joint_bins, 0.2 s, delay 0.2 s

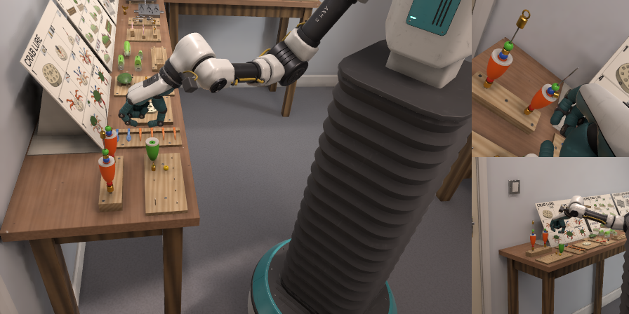R joints 9 23 98 -2 -72 39, 492 -424 128, 9 -5 -99, 81 -57 10, 12, tips 18 28 107, 17 66 108, 7 43 74, -9 40 65, -22 39 59. Torso joints 449. Base. Camera 949 247 691, -61 -49 -62, -69 72 10

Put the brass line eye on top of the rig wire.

128 121 123 122 137 98 31 128 128 128 128 128 128 128 128 128 128 128 128 128 128 128 128 128 128 128
